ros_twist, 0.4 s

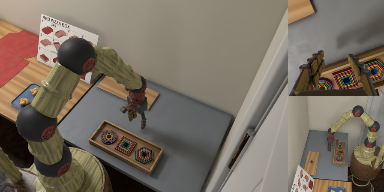R 444 -163 94, -1 -1 -100, -46 -89 1, 64. Base. Camera -272 -452 1253, 59 21 -78, 34 -94 0

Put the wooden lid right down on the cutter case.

twist: {linear: {x: 0.192, y: 0.120, z: 0.000}, angular: {x: 0.00, y: 0.01, z: 0.28}}
gripper: {position: 0.043}
cmd_vel: {linear: {x: 0.000, y: 0.000}, angular: {z: 0.000}}
